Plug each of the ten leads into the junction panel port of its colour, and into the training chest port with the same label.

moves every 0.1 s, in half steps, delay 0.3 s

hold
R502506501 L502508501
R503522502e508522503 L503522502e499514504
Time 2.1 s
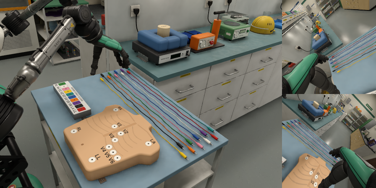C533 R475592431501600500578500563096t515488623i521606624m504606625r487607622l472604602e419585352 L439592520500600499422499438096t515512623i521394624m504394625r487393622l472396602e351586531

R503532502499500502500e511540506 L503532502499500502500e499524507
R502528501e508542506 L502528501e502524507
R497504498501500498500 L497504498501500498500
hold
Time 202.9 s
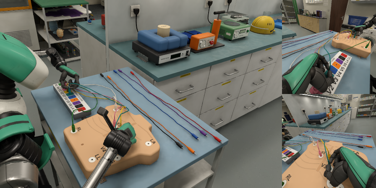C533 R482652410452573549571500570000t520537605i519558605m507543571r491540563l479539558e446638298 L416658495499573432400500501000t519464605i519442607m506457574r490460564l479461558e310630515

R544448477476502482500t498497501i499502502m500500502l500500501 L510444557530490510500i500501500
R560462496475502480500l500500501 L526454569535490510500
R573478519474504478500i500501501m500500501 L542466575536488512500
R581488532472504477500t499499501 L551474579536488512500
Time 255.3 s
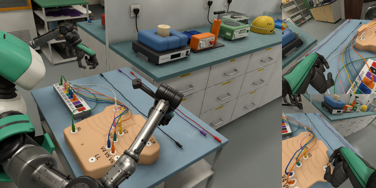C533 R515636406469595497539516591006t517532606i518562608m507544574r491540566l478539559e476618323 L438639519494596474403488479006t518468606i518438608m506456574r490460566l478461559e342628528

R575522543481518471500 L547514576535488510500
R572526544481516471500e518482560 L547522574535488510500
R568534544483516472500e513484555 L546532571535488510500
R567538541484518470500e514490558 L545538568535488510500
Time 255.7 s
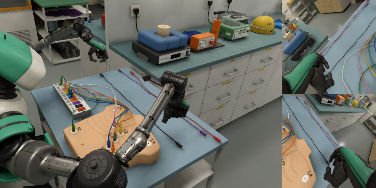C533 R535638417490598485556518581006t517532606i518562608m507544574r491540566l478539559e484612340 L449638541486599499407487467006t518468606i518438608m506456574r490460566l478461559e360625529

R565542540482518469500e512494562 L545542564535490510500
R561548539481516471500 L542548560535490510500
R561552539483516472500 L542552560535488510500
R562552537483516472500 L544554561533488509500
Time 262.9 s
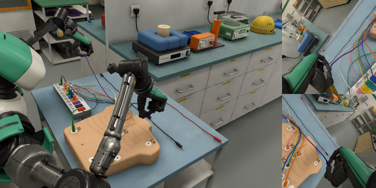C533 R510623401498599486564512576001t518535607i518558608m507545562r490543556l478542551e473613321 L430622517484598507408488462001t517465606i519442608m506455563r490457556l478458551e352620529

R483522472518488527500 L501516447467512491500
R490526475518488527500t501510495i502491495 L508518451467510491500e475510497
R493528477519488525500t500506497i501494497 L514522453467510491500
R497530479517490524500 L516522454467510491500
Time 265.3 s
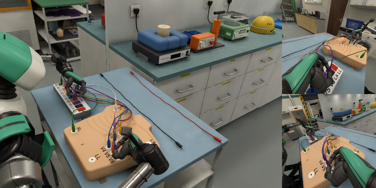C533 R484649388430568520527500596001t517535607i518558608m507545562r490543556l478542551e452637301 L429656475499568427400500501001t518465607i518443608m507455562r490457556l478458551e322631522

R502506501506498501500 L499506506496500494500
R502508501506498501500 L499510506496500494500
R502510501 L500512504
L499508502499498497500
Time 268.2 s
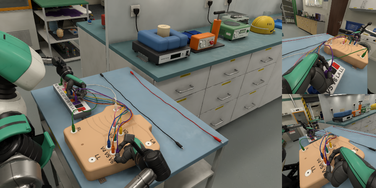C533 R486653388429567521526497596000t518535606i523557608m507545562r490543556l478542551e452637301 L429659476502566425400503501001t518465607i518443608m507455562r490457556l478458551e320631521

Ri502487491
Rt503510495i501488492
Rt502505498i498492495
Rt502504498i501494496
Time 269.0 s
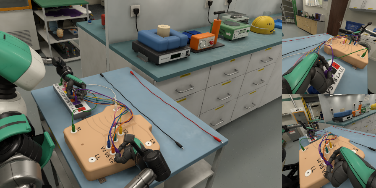C533 R486653388429567521526497596001t517536606i519557608m507545562r490543556l478542551e452637301 L429660476502566425400504501001t518465606i518443608m507455562r490457556l478458551e320631521

hold
hold
hold
hold
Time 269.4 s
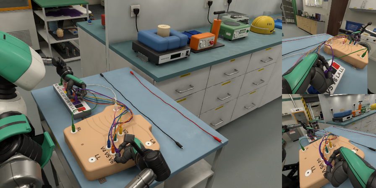C533 R486653388429567521526497596001t517536606i519557608m507545562r490543556l478542551e452637301 L429660476502566425400504501001t518465606i518443608m507455562r490457556l478458551e320631521

hold
hold
hold
Rt501507497i501493496m500500501 Lt501484491i503515491
Rt501508496i501492495 L500504500t502481488i504518488
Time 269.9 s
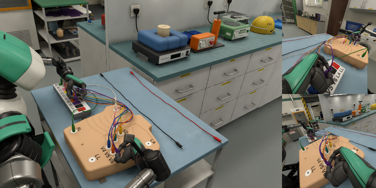C533 R486653388429567521526497596001t517536606i519557608m507545562r490543556l478542551e452637301 L429660476502566425400504501001t518465606i518443608m507455562r490457556l478458551e320631521

R500496500i501491495
R500494500 L500506500t502480488
L500506500
L500506500
L500506500
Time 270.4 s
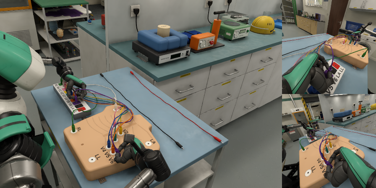C533 R486653388429567521526497596001t517536606i518557608m507545563r490543556l478542551e452637301 L429660476502566425400504501001t519465607i518443608m507455562r490457556l478458551e320631521

L500506500
hold
hold
L499504497
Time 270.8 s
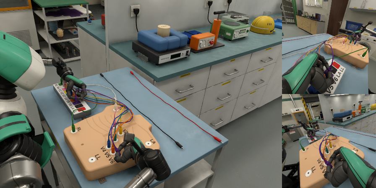C533 R486653388429567521526497596001t517536606i518557608m507545563r490543556l478542551e452637301 L429661477502566425400504501001t519465607i518442608m507455562r490457556l478458551e320631521

hold
R495500502500500504500
R492500503501500507500t501507497i502493496
R492500503503500508500
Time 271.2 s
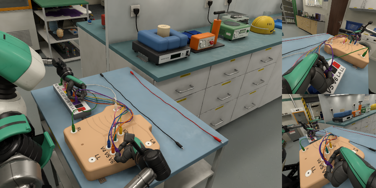C533 R486653388429567521526497596001t517536606i518557608m507545563r490543556l478542551e452637301 L429661477502566425400504501001t519465607i518442608m507455562r490457556l478458551e320631521

R492500503501500507500t501506497i501493496
R490500502500500509500
R492500503501500507500
R497502501500500504500i501494496
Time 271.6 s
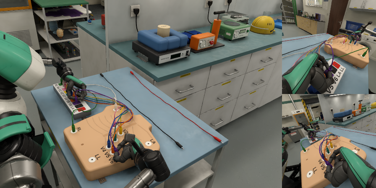C533 R484653389426564522526497596000t517536606i519557608m507545563r490543556l478542551e452637301 L429661477502566425400504501001t519465607i518442608m507455562r490457556l478458551e320631521

R500502500
R500502500
R500504500
hold
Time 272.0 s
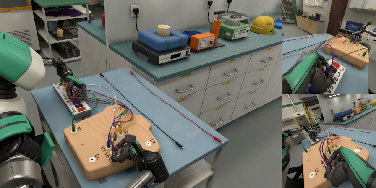C533 R483653389423560522526498596001t517535606i518557608m507545563r490543556l478542551e452638301 L429661477502566425400504501001t519465607i518442608m507455562r490457556l478458551e320631521

R503502499
hold
R500502500501500498500
R500500500500500496500
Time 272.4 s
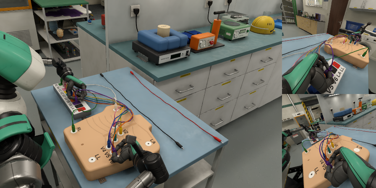C533 R483654389423560522526499596001t518536606i518557608m507545563r490543556l478542551e452637301 L429661477502566425400504501001t519465607i518442608m507455562r490457556l478458551e320631521

R503500499498500495500
R505500498498500495500t500505498
R505500498498500495500t500506498i501493496
R505500498497500492500t500508497i502492495
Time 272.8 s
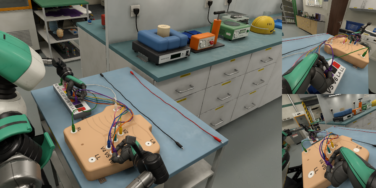C533 R483654389424561522526498596001t518536606i518558608m507545563r490543556l478542551e452638301 L429661477502566425400504501001t519465607i518442608m507455562r490457556l478458551e320631521

R503500499497500492500t500509496i502490495
R503500499499500493500t500511495i502489494
R505500498499500493500t500509495i501490494
R505500498497500492500t500511494i502489493
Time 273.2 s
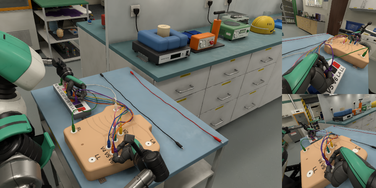C533 R484654388428566521526499597001t518535607i519558608m507545563r490543556l478542551e452637301 L429661477502566425400504501001t519465607i518442608m507455562r490457556l478458551e320631521

R505500498496500494500t501512494i503488493
Rt501514493i503487492
Rt501512494i501489493m500500499
Rt501513493i498489493
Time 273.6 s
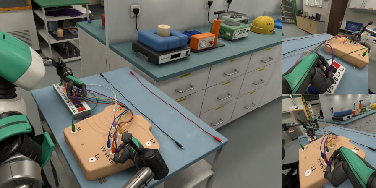C533 R485654388431570520526498597001t518535607i518558608m507545563r490543556l478542551e452637301 L429661477502566425400504501001t519465607i518442608m507455562r490457556l478458551e320631521

Rt502509495i500492494
Rt501508496i499493495
Rt501506497i499494496
hold
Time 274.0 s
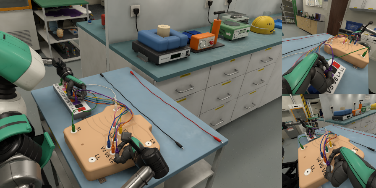C533 R485654388432571519526499597001t517535607i521557608m507545562r490543556l478542551e452637301 L429661477502566425400504501001t519465607i518442608m507455562r490457556l478458551e320631521

Ri501494497
Rt501508496i501493496
R500502500t501509495i501492495
Ri502491495
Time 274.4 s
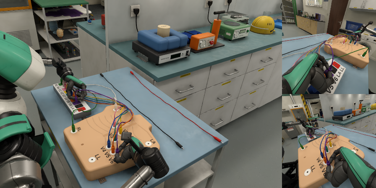C533 R485654388432571519526499597001t517535607i518558608m507545562r490543556l478542551e452637301 L429661477502566425400504501001t519465607i518442608m507455562r490457556l478458551e320631521

R500502500t501510495i502490495
R500502500t501512493i502489494
Rt502514492i503487493
R500504500t502516490i503485491
Rt502518489i503484490
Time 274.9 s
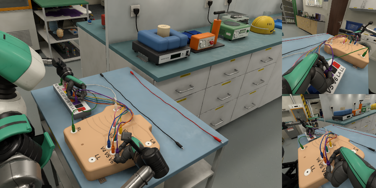C533 R485654388432571519526499597001t517535607i519558608m507545562r490543556l478542551e452637301 L429661477502566425400504501001t519465607i518442608m507455562r490457556l478458551e320631521

Rt503520488i504482489
hold
R500504500
hold
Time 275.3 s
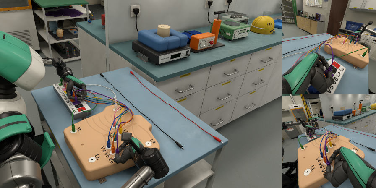C533 R485654388432571519526499597001t518535607i519557608m507545562r490543556l478542551e452637301 L429661477502566425400504501001t519465607i518442608m507455562r490457556l478458551e320631521

R500506500
hold
R498504499
R500504500
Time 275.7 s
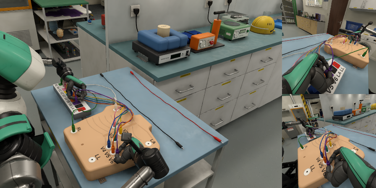C533 R486655388432571519526499597001t518535607i519557608m507545562r490543556l478542551e452637301 L429661477502566425400504501001t519465607i518442608m507455562r490457556l478458551e320631521

R500506500
hold
hold
hold
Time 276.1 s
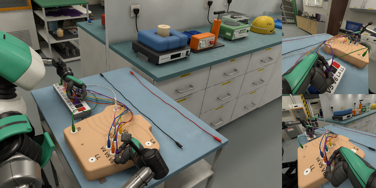C533 R486655388432571519526499597001t518535607i518557608m507545562r490543556l478542551e452637301 L429661477502566425400504501001t519465607i518442608m507455562r490457556l478458551e320631521

R500500500 L500500500
hold
hold
hold
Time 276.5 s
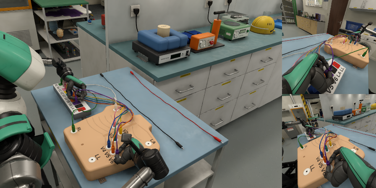C533 R486655388432571519526499597001t518535607i518557608m507545562r490543556l478542551e452637301 L429661477502566425400504501001t519465607i518442608m507455562r490457556l478458551e320631521

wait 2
Rt502520486
hold
Rt501515491i503487492 Lt501481488
Rt500504498i501496498 Lt500486492i503513492m500501503r500502502l500501501
Rt500499500i500501500 Lt499495497i501504497m500501506r500501503l501501504
R500500500t500498500 L500500500t499502499i500497499m500502509r500502506l501503508
Rt500498500i500502500 Lm500501509r500501505l501502504
Rt500498500i500502500 Lt499503500i500497500m499500507r500501504
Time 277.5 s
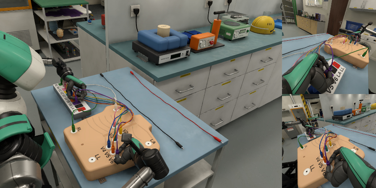C533 R486655388432571519526499597002t518535607i518557608m507545562r490543556l478542551e452637301 L429661477502566425400504501000t519465607i518442608m507456565r490458557l478459552e320631521

R503494499 L499494502502500501500m499499505r500500504l500500502
R510470494497500496500t500500499i500502500m500499503r500499502l500499501 L500474509512500503500t500500501m499499505l500500502
R518454491496502494500t500501500m500499506r500496503l500500503 L500460513519500507500i500501500m500499504
R512466493t500501500m500500507r500498506l500499504 L500470509513500504500m500500501r500501501l500500501
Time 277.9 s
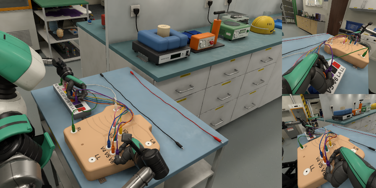C533 R486655388432571519526499597005t518532607i518560608m507545562r490543556l478542551e452637301 L429660477502567425400503501005t518467606i518439608m506457574r490459563l479461557e320631521

R504488497498500499500m500500506r500499504 L500490504m500500498
Rm499500505r500500503l501498505
Rt500503500i500496500m499499505r500500505l501498505 Lt500497499i500503500m500500498
Rt500502499i500497499m500500503l501499503 Lt500498498i500502499l501500500
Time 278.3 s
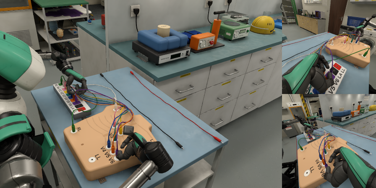C533 R488649387434573518527500596005t518533607i518561608m507544570r490540561l478541555e454636302 L429655479499573432400500501004t518467607i518439608m506456576r490460566l478461559e321631522

Rt500508496i501492496m500500499r500501501l500500499 Lt500492496i501508496m500500497r500499498l501500499
Rt500501500i500499500m500500501r500500501l500501500 Lt500499500i500501500m501500500r500499500l500500501
Rt500504498i501494498m500500499r500500499l500500499 Lt500496498i501505498m500500499r500500499l500500499
Rt500497502i500501502m500500501r500500501l500500501 Lt500502502i500498502m500500501r500500501l500500501
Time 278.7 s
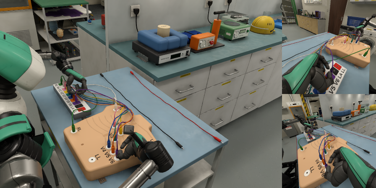C533 R488649387434573518527500596000t518537605i519557607m506544573r490540565l479539559e454636302 L429655479499573432400500501000t518463605i519443606m506456573r490460565l479461559e321631522

Rt500501499i500497499 Lt500498499i500503499l501500500
Rt499498502i499503502 Lt501492496i501509496m500500497r500500498l500500498
Lt500502501i500498501m500500501r500500501l500500501
Rt500499501 Ll500500501
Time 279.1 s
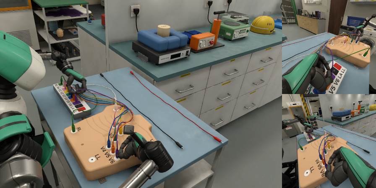C533 R488649387434573518527500596000t518538605i519555607m506543573r490540565l478539559e454636302 L429655479499573432400500501000t518461605i519445607m506457573r490460565l479461559e321631522

Ri500501500 Li499496502
R496500503 L499500497
R486500506 L499500488
R479502507 L498502481t500500501
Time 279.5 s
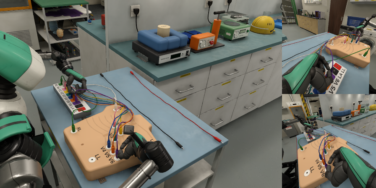C533 R488649387434573518527500596000t518537606i518557608m506543574r490541566l478539559e454636302 L429655479499573432400500501000t518463606i519444607m506457574r490460566l479461560e321631522

R484510506 L498510486
R495520502 L500518496
R500522500 L501522498
R500524500 L500524500
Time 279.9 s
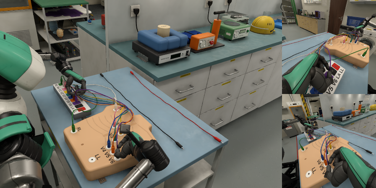C533 R485649388434573518527500596000t518537606i519557608m506543574r490541566l478539559e453636301 L429656477499573432400500501000t518463606i519444608m506457574r490460566l479461560e322631522

R500528500t498500500 L500528500t498500500i500499501
R502524501t498504498i500496499m500500498r500500498l501500499 L502524501t498498499i500502500m500500499r500500499
R502524501t499509496i501492497m500500497r500500497l501500497 L500524500t499494497i501506498m500500497r500500497l500500498
Rt500515493i502487494m500500497 Lt499488495i502511496
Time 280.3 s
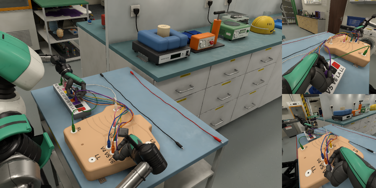C533 R485652388434573519527499596000t520537605i519557606m506543574r490541566l478539559e452636301 L429659477500573432400501501000t520463605i519443606m506457574r490460566l479461560e321631522

R502522501497500501500t500519490i503483491m500500497r500500497l501500497 Lt500482490i503517491m500500497r500500497l501500497
R500522500t500520490i503482491m500500497r500500497 Lt499481489i502518490m500500497r500500497
Rt500520489m500500497l500500498 Lt499481489m500500497l501499498
Rm500500497r499500497l500500498 Lm500500497r500500497l500500498
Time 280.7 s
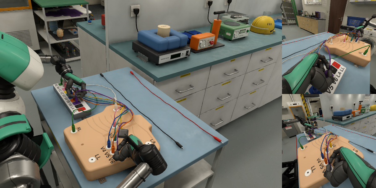C533 R485653388435573519527499596000t521537604i520556605m506543571r491540563l479539557e452636301 L429659477501573432400502501000t522462604i521443605m506457572r490460564l479461558e321631522

R502520501t500519490i503483491 L501520498t500482490i503518491l500500498
R500510500t500513494i502488495m500500501r500500501l500500501 L501510498t499488494i502512495m500500501r499500500l501500500
R500500500t498502499i500498500m500500505r500499503l501499502 L501500498t498498499i500502500m500500505r500500502l500500503
R500492500t498495502i499505502m500500503r500500506l500500505 L500494500t497505501i499496502m500500502r500500506
R503482499498502499500t498494502i499506502m500500502l500500504 L499482502502498501500t497506501i499494502m500500502r500500505
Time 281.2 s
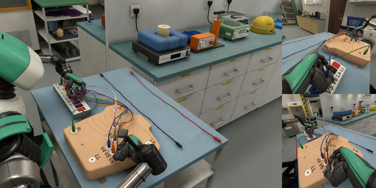C533 R485652388435574519527499596000t520537604i519557605m506544567r490540559l479539554e452636301 L429659477501573432400502501000t521462604i519443605m506456567r491460560l479460554e321632522

R512462497495506493500t498494502m500500502r500501503 L498462513510496503500t498507502m500500502r500500502l500500502
R523450493488510488500t499498500l500500502 L499448524518494504500t500503501i500498501r500500501
R537448491482514482500m500500502r500500501l500500501 L503444539523492507500m500500502l500500502
R546452496478516481500m500500502 L505448554529492509500t500499500m500500502
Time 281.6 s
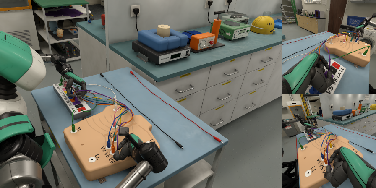C533 R486650388435574518528501596005t518533607i518561608m506543570r490540565l479539559e453636301 L429656477500574433400500500004t517467606i518439608m506457571r490460565l479461557e322631522

R551464509477518478500m500500502 L508458566531492509500
R551478523476518477500 L513468575531490509500
R550488531476518477500 L515476579533490509500
R550492535476518475500 L518480582533490509500
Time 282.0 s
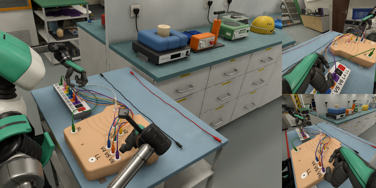C533 R495639387448584514539509592006t517532606i518562608m506543573r490540566l478539560e459631305 L429645487499586448400495494006t518468607i518438608m506457574r490460566l479461560e328631524

R551494538478518476500 L518482582533490509500e541490511
R551496538478520476500 L516484581534490508500e540488508
R549500537476520475500e531466537 L517488579534492508500e539492508
R547506536476518475500 L517496575533492509500
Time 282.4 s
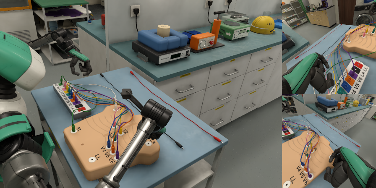C533 R505636392463593505551516584006t517532606i518562608m506543574r490540566l478539560e465626310 L432640503496594467401491486006t517468607i518438608m506457574r490460566l479461560e335632527

R545510535476518475500 L519502571533490509500
R543518534477518478500 L518510569534490508500
R542524532478518476500 L518520564534492508500
R539530530476518475500 L519526562534492508500
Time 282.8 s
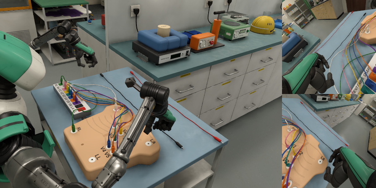C533 R517636400480598493566519573006t517532606i518562608m506543574r490540566l478539560e472619318 L435638521491599490403489477006t517468607i518438608m506457574r490460566l479461560e343630529

R537536529476518477500 L519532558534490508500
R537538529477518478500 L518538555533490509500
R537544529478518476500e520482550 L519546553533490509500
R535546528478518476500 L519550549534492508500
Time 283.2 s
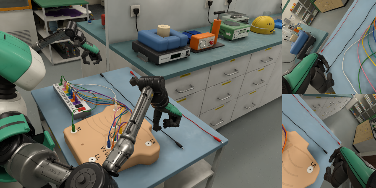C533 R526641406494597478578518560006t517532606i518562608m506543574r490540566l478539560e478614328 L439641537485598513406490468006t517468607i518438608m506457574r490460566l479461560e349630529

R535546528476518475500 L519552549534492508500
R535548528476518475500 L519550549534492508500
R533546527477518478500 L519550549533492509500
R533544525479516479500 L516548545530492508500e519510498
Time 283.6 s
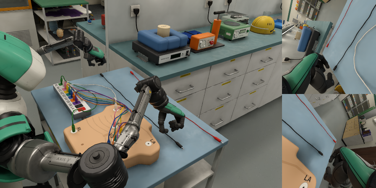C533 R536651413508591460589512544006t517532606i518562608m506543574r490540566l478539560e484610342 L443651551476589538410493458006t517468607i518438608m506457574r490460566l479461560e353633529

R526536519484512483500 L514538536524494505500
R518524513488508488500 L508526524518496504500
R508512506495504493500 L504514511510498503500
L501504503
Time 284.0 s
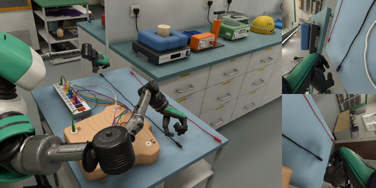C533 R544660418516581444595503531006t517532606i518562608m506543574r490540566l478539560e488610357 L446661562467577555413498451006t517468607i518438608m506457574r490460566l479461560e357636529

hold
hold
R500520500500494500500 L498520499500498500500
R503540499500488500500 L499540502500494500500
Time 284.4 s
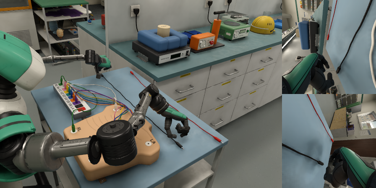C533 R545662419517579441596500528006t517532606i518562608m506543574r490540566l478539560e488611360 L447663564465573559414500450006t517468607i518438608m506457574r490460566l479461560e358636529

R504544495500490500500 L498542504
R504532495500494500500 L498532504
R503526495 L496524505
R503520495 L495522506
